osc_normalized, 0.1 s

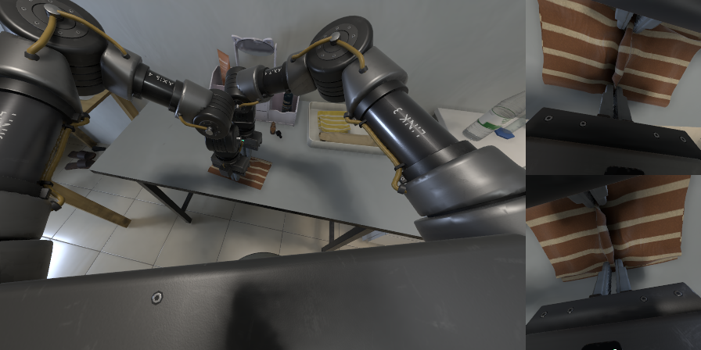R 549 19 15, -4 3 -100, 43 90 1, 9. L 458 63 14, 5 -2 -100, -44 -90 0, 4. Base. Head -5 58. Camera 118 -6 555, 53 -5 -85, -9 -100 0

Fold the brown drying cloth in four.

[0.000, 0.000, 0.000, 0.000, 0.000, 0.000, 0.99, 0.000, 0.000, 0.000, 0.000, 0.000, 0.000, 1.00, 0.000, 0.000, 0.000, 0.000, 0.000]
